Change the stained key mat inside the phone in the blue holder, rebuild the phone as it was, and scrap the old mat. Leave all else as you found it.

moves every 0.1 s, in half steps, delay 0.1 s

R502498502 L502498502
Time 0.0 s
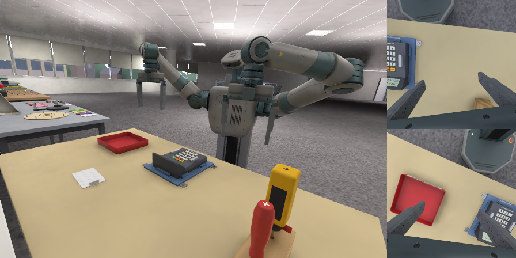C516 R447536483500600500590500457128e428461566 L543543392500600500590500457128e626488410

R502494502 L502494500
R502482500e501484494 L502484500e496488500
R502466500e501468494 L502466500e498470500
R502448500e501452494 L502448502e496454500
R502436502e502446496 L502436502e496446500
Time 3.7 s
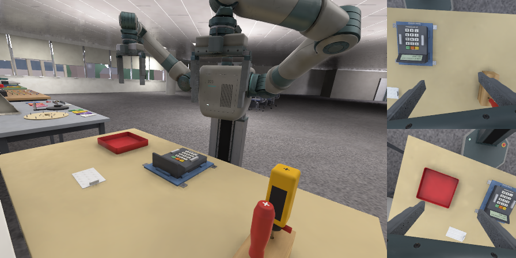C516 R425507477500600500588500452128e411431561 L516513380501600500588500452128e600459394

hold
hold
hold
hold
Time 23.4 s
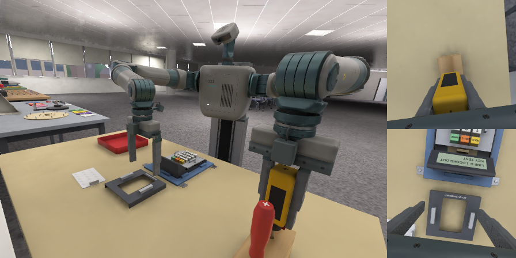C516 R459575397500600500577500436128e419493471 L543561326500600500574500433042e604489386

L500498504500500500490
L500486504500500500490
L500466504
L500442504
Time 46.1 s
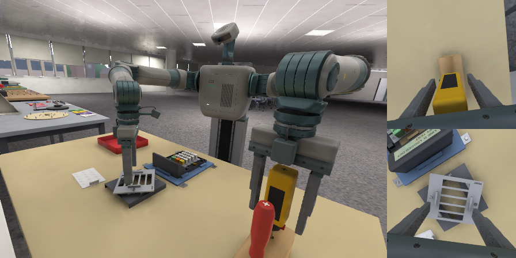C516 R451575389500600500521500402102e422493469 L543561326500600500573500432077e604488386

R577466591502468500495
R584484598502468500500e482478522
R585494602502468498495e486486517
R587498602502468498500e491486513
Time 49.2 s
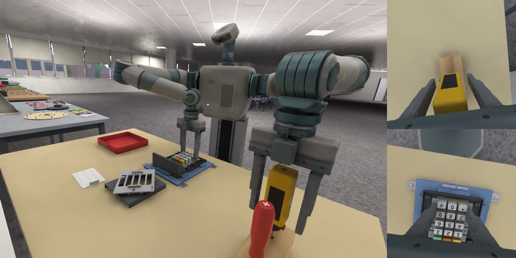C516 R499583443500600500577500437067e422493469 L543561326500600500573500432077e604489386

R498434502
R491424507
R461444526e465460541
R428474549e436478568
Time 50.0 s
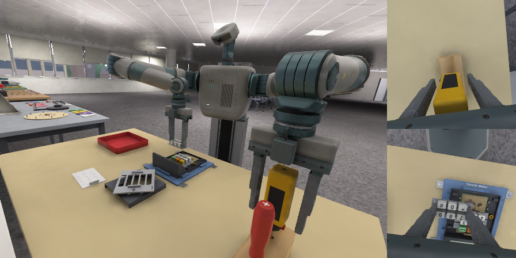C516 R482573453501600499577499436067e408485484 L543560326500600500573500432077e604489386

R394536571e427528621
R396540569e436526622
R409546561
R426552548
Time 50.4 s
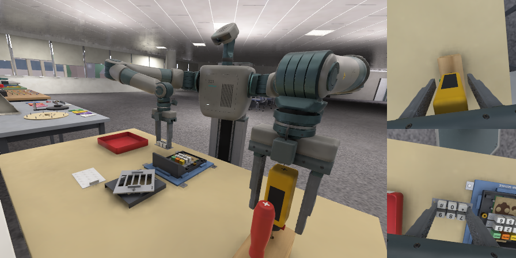C516 R464580465500600500577499436067e395490505 L543561326500600500573500432077e604489386

R454550531
R478542516
R493526505
hold
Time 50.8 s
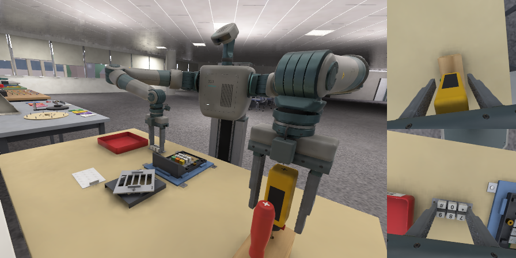C516 R456588470500600500577500436067e390496517 L543560326500600500573500432077e604489386

hold
hold
R502502502500500500515
hold
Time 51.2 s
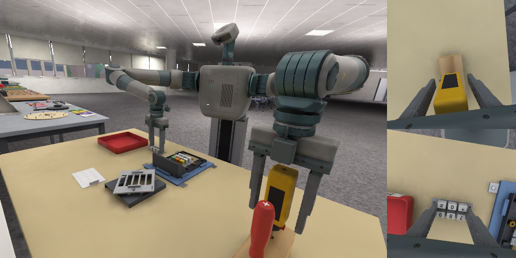C516 R456589470500600500577500436072e390497517 L543560326500600500573500432077e603489386

hold
hold
R500494500
R500476500
R502454498
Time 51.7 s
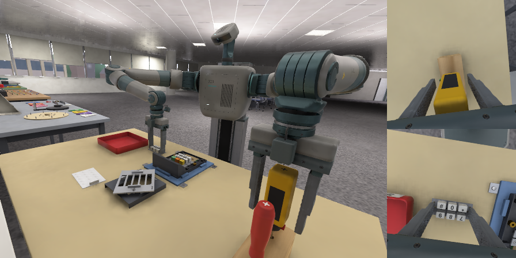C516 R456589470500600500577500436082e390497517 L543560326500600500573500432077e604489386

R515432488e508454485
R533426473e521448456
R556436448e535450421
R576454430
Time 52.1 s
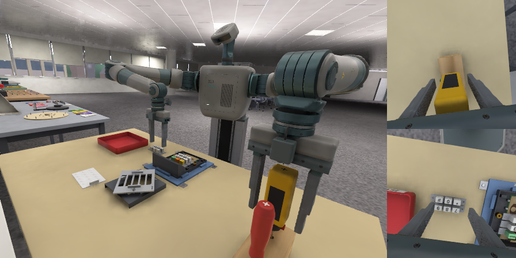C516 R459578467500600500577500436082e391491515 L543560326500600500573500432077e604489386

R588468415
R592476411
R594482412
R594486414e581492388
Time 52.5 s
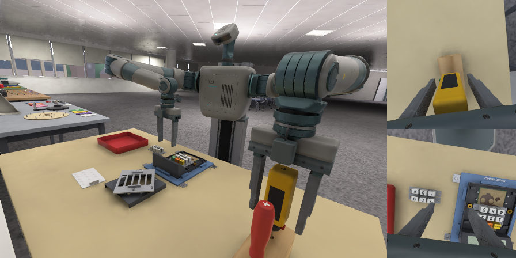C516 R473573452500600500577501436082e400486496 L543561326500600500573500432077e603489386

R594492412e584496394
R588502415498498500500e583504404
R565532439e560530430
R536558466e535544458
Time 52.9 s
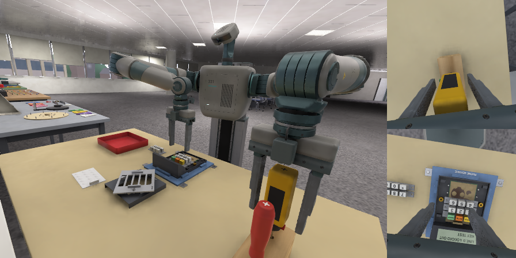C516 R489572437499600501577501436082e414485477 L543561326500600500573500432077e604489386

R511566489
R500552500
R500528502
R500512502
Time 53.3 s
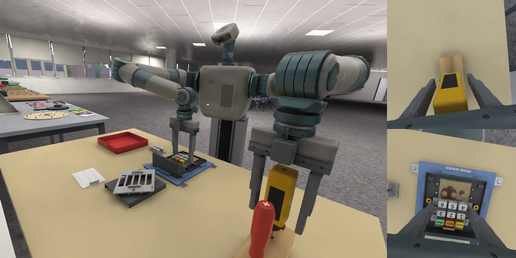C516 R492582434500600500577500437082e419491471 L543561326500600500573500432077e604489386

hold
hold
hold
R500498504500500500460
R500498504500500500460
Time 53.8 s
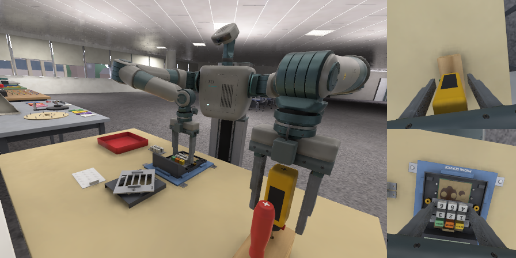C516 R492583434500600500577500437082e419492471 L543561326500600500573500432077e604489386

R500498502500500500460
R500498502500500500490
R500498502500500500490
R500498502500500500490
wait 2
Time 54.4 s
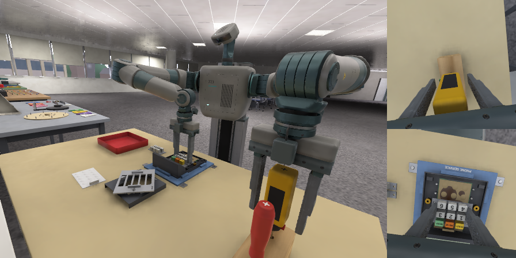C516 R492583434500600500577500437067e419492471 L543561326500600500573500432077e604489386

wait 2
R500478504
R500456504
R500428504
R493416505
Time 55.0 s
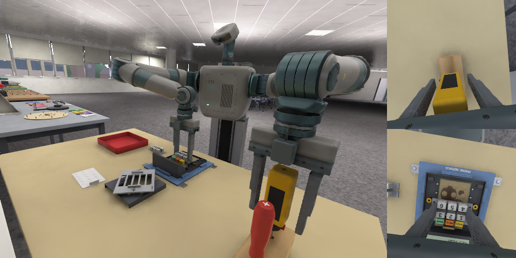C516 R492579434500600500577500437067e419491471 L543561326500600500573500432077e604489386

R461434524
R425464546e436478571
R396500565e417502594
R386518572500502500500e414512605
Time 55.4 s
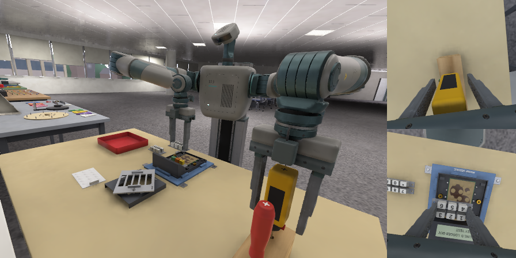C516 R485569439500600500577500437067e414484478 L543561326500600500573500432077e604489386

R384530572e417520612
R384532570
R386536570
R390540569
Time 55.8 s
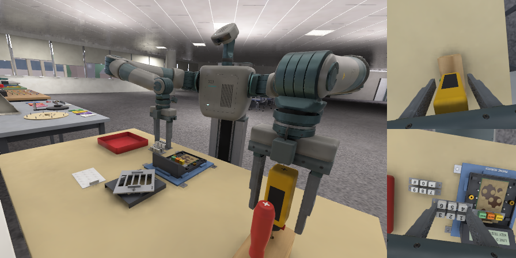C516 R465574450500600499577500436067e400486497 L543561326500600500573500432077e604489386

R407554558
R431564545e468536571
R461562526e484534534
R483548510e495528510
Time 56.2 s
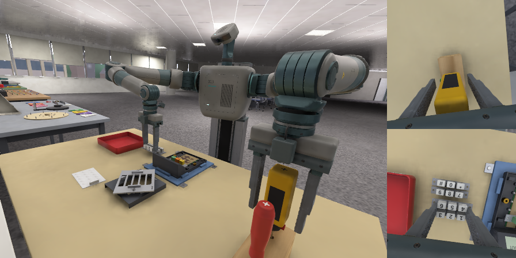C516 R450584460500600500577500436067e391493515 L543560326500600500573500432077e604489386

R496530504e498520500
hold
hold
hold
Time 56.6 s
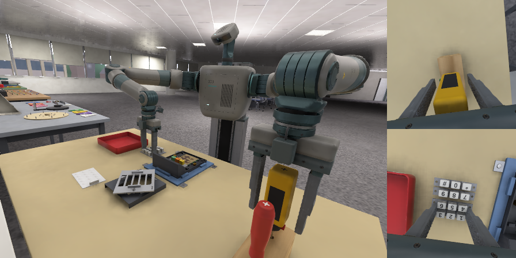C516 R448589460500600500577500436067e390496517 L543560326500600500573500432077e604489386

hold
R502502502500500500515
hold
hold
hold
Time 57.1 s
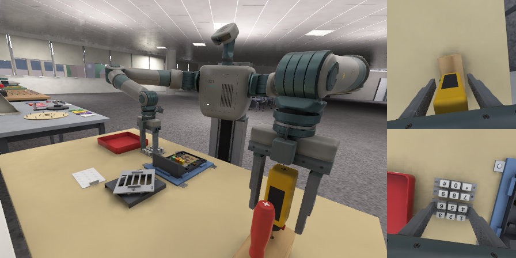C516 R448589460500600500577500436082e390496517 L543561326500600500573500432077e604489386

R502494502
R502476502
R504454498
R515432488
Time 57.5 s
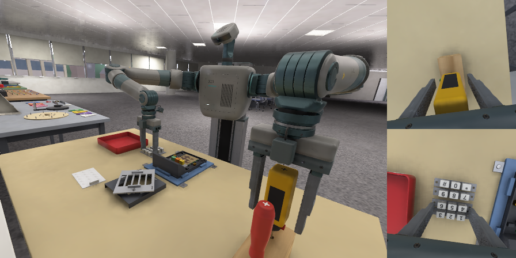C516 R448587461500600500577500436082e390496517 L543561326500600500573500432077e604489386

R533424473
R558436452e530458429
R580452434e547468397
R595470424e559476380
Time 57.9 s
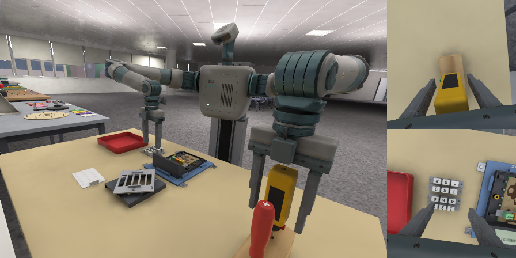C516 R454576455500600500577500436082e392490512 L543560326500600500573500432077e604489386

R601476418e568486377
R601482418e573486383
R599484418
R599490418
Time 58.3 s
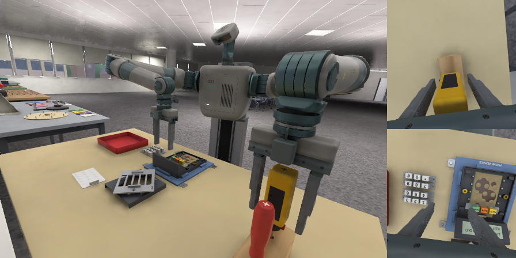C516 R471572441499600500577501436082e403486492 L543561326500600500573500432077e604489386

R595502424
R570532445
R539560470
R513566489
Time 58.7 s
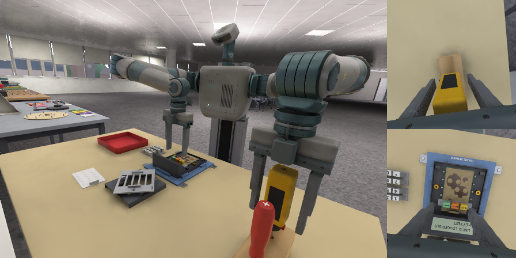C516 R486574429499600501577501436082e416486475 L543561326500600500573500432077e604489386

R502552500
R500528502
R500512502
hold
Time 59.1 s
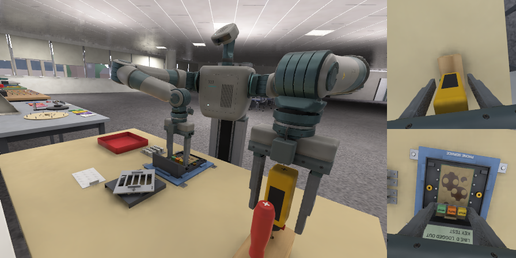C516 R487583428499600500577501436082e418493472 L543560326500600500573500432077e604489386

hold
hold
R500498502500500500460
R500498502500500500460
R500498502500500500460
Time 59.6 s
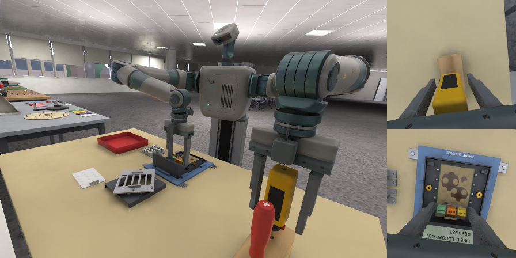C516 R487583428499600500577500436074e418493472 L543561326500600500573500432077e604489386

R500498504500500500490
R500498504500500500490
R500498504500500500490
R500498502
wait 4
R500478502e502484500
R498458504e495468508
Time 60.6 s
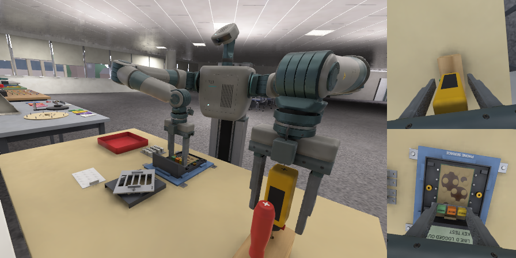C516 R487583428499600500577501436067e418493472 L543561326500600500573500432077e604489386

R480436514
R459432526
R429446543
R405468556
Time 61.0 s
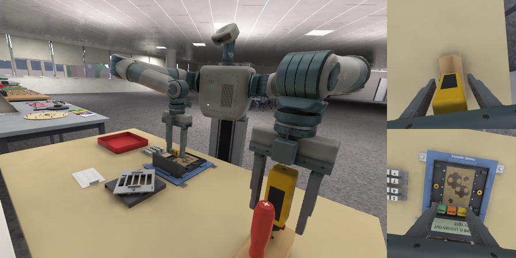C516 R483573430499600500577500436067e416487475 L543561326500600500573500432077e604489386

R388486566
R384496568e422502610
R384502568500500500500e427508615
R386510566e438510612
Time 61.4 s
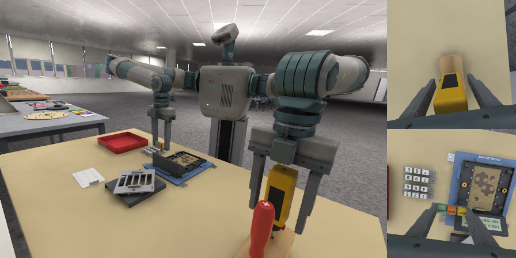C516 R464571440500600500577500436067e403485492 L543560326500600500573500432077e604489386

R390526565e444522611
R399546559e453532600
R427568546e469546567
R457580527e485548531
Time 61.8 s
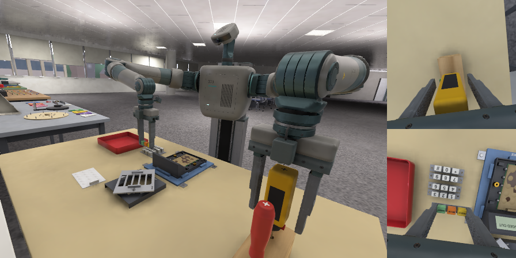C516 R446576451500600500577499436067e392488512 L543560326500600500573500432077e604489386

R483574512e496542504
R494556503
R500530502
hold
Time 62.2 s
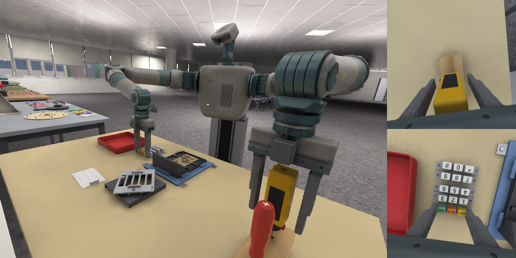C516 R442588453500600500577500436067e390495516 L543561326500600500573500432077e604489386

hold
hold
hold
R500500502500500500515
hold
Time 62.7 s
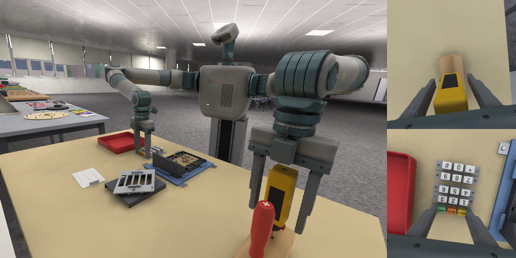C516 R442589453499600500577500436067e390496515 L543560326500600500573500432077e604489386

hold
R502498500
R502486500
R502466500
R508440497500500500491
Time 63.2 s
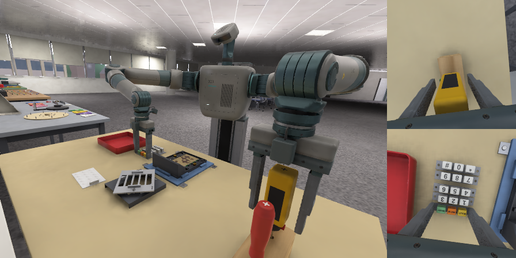C516 R442589453499600500577500436082e390496515 L543560326500600500573500432077e604489386

R521418488
R545416473500500500486e521452456
R573430454e534458423
R593454440500500500489e549468397
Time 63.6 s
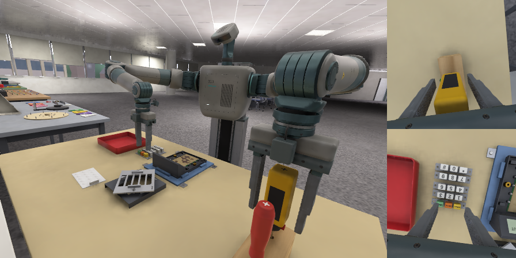C516 R445577451500600500577500436063e391490514 L543560326500600500573500432077e604489386

R604474431e556482387
R608488429500500498494e567492383
R610496431e573500385
R608502431e576502392
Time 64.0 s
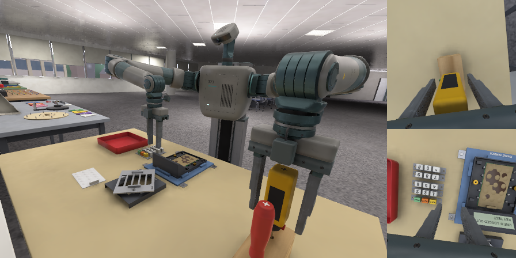C516 R461571440499600500577501436046e400485496 L543561326500600500573500432077e604489386

R606510433e580512396
R591518441
R565528459
R537528478498500500500
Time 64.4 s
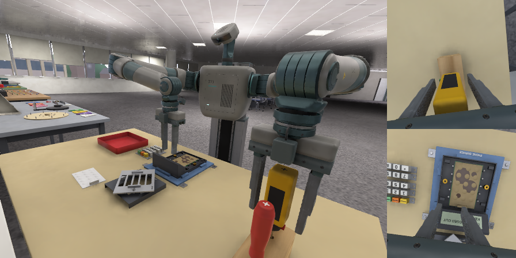C516 R479573428500600501577501436046e413486478 L543560326500600500573500432077e604488386

hold
R504506498
hold
hold
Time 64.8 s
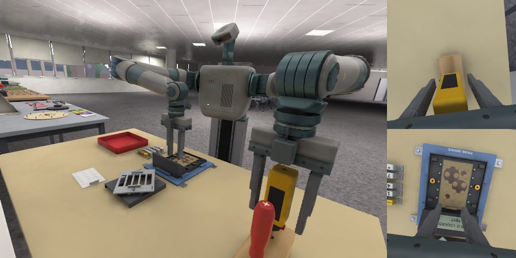C516 R484576425500600500577500436046e417489473 L543561326500600500573500432077e604488386

hold
R500516502
R500532502
R500544504
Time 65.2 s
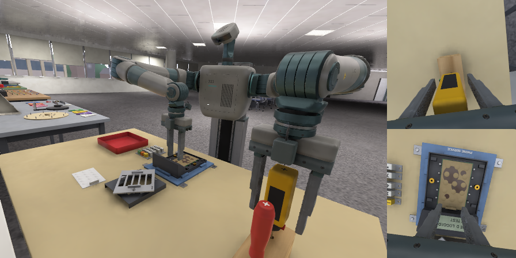C516 R484578425500600500577500436046e417489473 L543561326500600500573500432077e604488386

R500540502
R500526502
hold
hold
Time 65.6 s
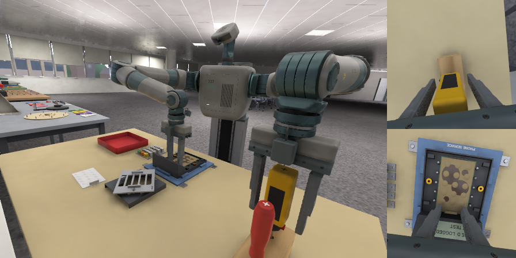C516 R484584425500600500577500436046e418494472 L543561326500600500573500432077e604489386

hold
R498498502500498500460
R498498502500498500460
R498498502500500500460
R500498502500500500490
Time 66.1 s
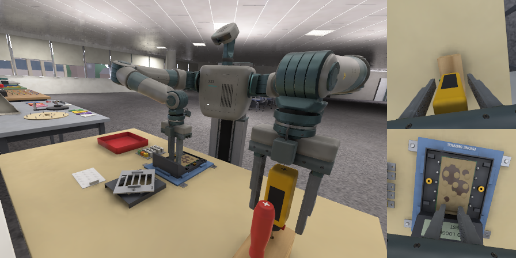C516 R484584425500600500578500437029e418494472 L543561326500600500573500432077e604488386

R500498502500500500490
R500498502500500500490
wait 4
R500480504
R498458504
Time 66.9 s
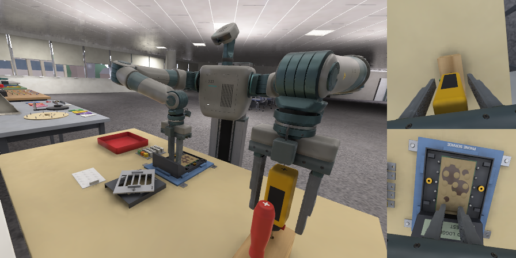C516 R484584425500600500577500437029e418494472 L543561326500600500573500432077e604488386

R489432511
R474422519e479448530
R442438538
R412462555500500500500
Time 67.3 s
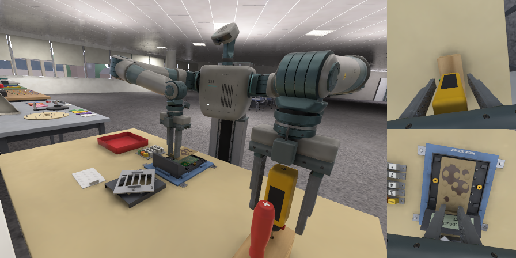C516 R482574426500600500577500437029e416489475 L543561326500600500573500432077e604489386

R390488567
R384500570
R384504572e425508613
R384506572e436508612
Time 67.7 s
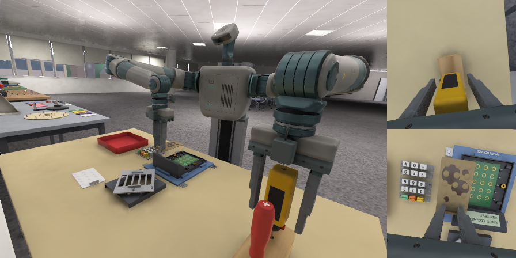C516 R464571437500600499577499437029e404486491 L543560326500600500573500432077e604489386

R384506570e441506616
R386506570
R386508570
R386506570
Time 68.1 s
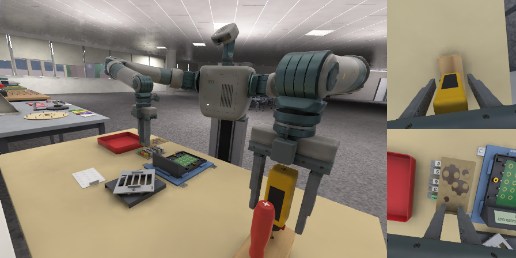C516 R444573448500600500578500437029e393487511 L543561326500600500573500432077e604489386

R384506570
R384506570e475512616
R384506570
R386506570
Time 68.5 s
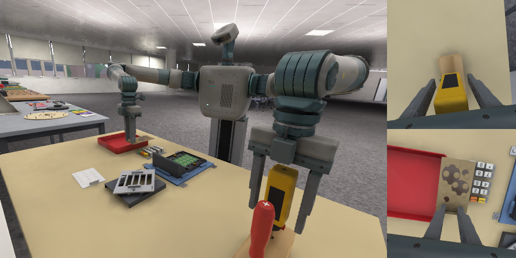C516 R424574460500600500578499437029e387490533 L543560326500600500573500432077e604489386

R386506568
R390506567
R407504556
R431502543e503502551
